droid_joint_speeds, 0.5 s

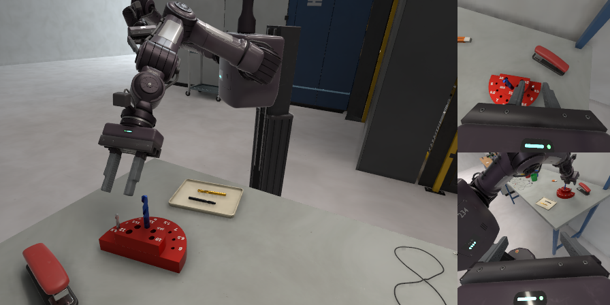R joints 99 50 -68 104 -66 55 -109, 408 -30 315, -30 80 -53, 95 29 -11, 110. L joints 115 -12 113 96 32 2 58, 532 607 126, 33 58 -74, 87 -50 0, 36. Torso joints 649. Camera 483 1091 418, -30 -85 -42, -95 31 5

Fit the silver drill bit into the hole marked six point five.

[0.00, 0.00, 0.00, 0.00, 0.00, 0.00, 0.00, 0.00, -0.06, 0.05, 0.03, -0.04, -0.03, -0.04, 0.03, 0.67, 0.000]
